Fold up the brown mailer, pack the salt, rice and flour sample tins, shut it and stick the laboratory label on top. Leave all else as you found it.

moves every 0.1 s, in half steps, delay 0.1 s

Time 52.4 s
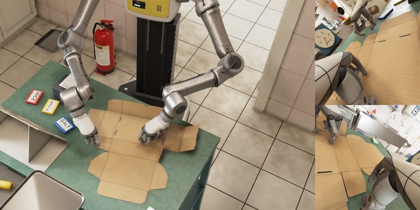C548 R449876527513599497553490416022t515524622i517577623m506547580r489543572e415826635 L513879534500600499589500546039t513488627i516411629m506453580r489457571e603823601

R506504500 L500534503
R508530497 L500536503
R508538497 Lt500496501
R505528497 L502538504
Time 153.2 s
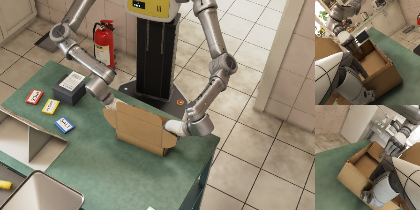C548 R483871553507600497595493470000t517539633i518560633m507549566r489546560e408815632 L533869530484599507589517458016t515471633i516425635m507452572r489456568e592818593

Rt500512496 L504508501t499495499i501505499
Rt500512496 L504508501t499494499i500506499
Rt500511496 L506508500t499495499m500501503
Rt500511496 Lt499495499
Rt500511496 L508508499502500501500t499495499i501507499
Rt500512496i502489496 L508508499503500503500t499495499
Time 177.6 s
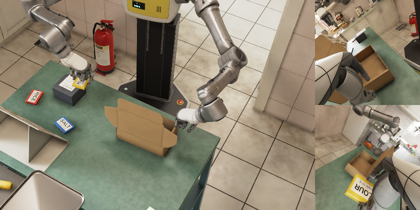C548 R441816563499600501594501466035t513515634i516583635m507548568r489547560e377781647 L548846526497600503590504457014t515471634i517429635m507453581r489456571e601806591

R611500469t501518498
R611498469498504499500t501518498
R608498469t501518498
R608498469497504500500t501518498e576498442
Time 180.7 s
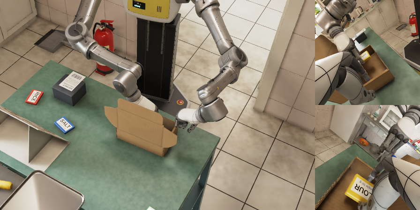C548 R509855542500600500590500457035t513515634i516583635m507548568r489547560e429800618 L548846526497600503590504457014t515471634i517429635m507453581r489456571e601805591

R498564499t501518498
R499568502t501518498 L497498503
R499560504t501518498
R499550504t501518498
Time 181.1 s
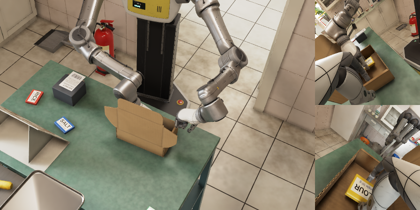C548 R509869541500600501590500457035t513515634i516583635m507548568r489547560e432807619 L548846526497600503590504457014t515471634i517429635m507453581r489456571e601805591

R497538503t501518498
R499528504t501518498 L499496504
R499514504t501518498
Rt501518497
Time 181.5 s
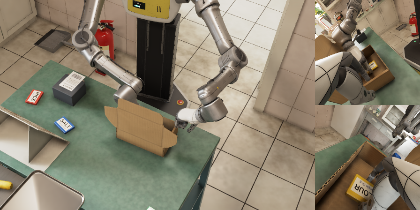C548 R509876541500600500590500457035t513515634i516583635m507548568r489547560e435811620 L548846526497600503590504457014t515471634i517429635m507453581r489456571e601805591

Rt501518497
Rt501518497
Rt500514499i501487498
Rt500505500i500496500
Rt500499500i500501500
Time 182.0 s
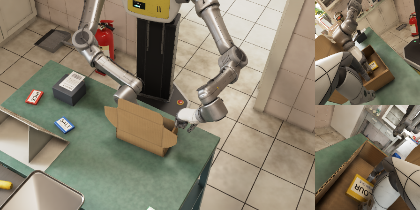C548 R509877541500600500590500457035t513514634i516583635m507548568r489547560e435812620 L548846526497600503590504457014t515471634i517429635m507453581r489456571e601805591

R500496503
Rt500499500i500501500
hold
Rt499497500i500503500
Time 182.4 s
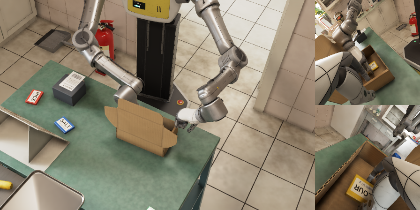C548 R509877541500600500590500457038t512512634i516586636m507548568r489547560e435812620 L548846526497600503590504457014t515471634i517429635m507453581r489456571e601805591

Rt499495500i500507500m500499504r500499503
Rt498492500i500510500m500499506r500497506
Rt499494500m500500506r500497507
Rt499498500m500500507r500498507
Rm500500506
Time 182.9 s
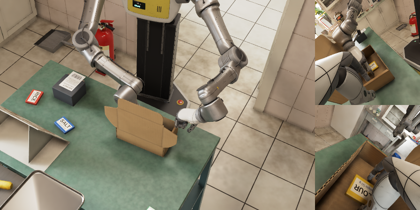C548 R509877541500600500590500457050t511505634i516595636m507547573r489544566e435812620 L548846526497600503590504457014t515471634i517429635m507453581r489456571e601805591

Rm500499505r500500503
hold
R499494504r500500501
R499474504
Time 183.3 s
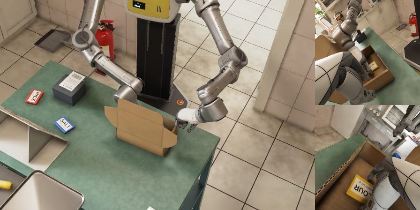C548 R509877541500600500590500457050t511505634i516596636m507547580r489544571e435812620 L548846526497600503590504457014t515471634i517429635m507453581r489456571e601805591

R497448503
R499422502e486458488
R495406506e479450487
R475416523500502500500e453462499
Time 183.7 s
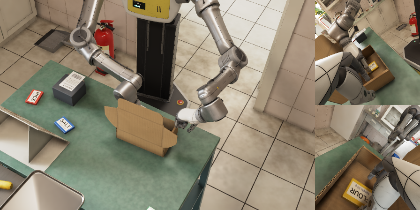C548 R509868541500600500590500457050t511505634i516596636m507547580r489543571e432807619 L548846526497600503590504457014t515471634i517429635m507453581r489456571e601805591

R452440543500506500500e426482516
R430466561500508500500
R419482570501510498500
R412490575503512500500
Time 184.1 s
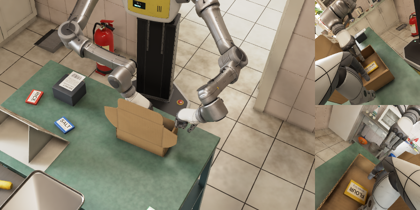C548 R501854548500600499589500454050t511505634i516596636m507547580r489543571e417802622 L548846526497600503590504457014t515471634i517429635m507453581r489456571e601805591

R411492574503512500500
R407496565503510500500
R402498556503510500500
R397502541503512500500
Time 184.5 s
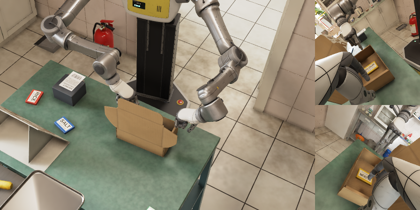C548 R483853562500600499585499447050t511505634i516596636m507547580r489543571e397804635 L548846526497600503590504457014t515471634i517429635m507453581r489456571e601805591

R392506528503512500500
R389510513502512501500
R389512500502510501500e453482546
R391514486500510500500e466484534
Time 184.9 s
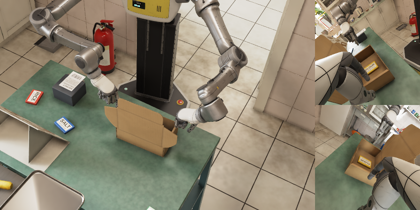C548 R462854568500600500580500440050t511505634i516596636m507547580r489543571e382804648 L548846526497600503590504457014t515471634i517429635m507453581r489456571e601805591

R393516474500510500500e475486526
R395520468500510500500
R399518464500510500500
R402518464500510500500
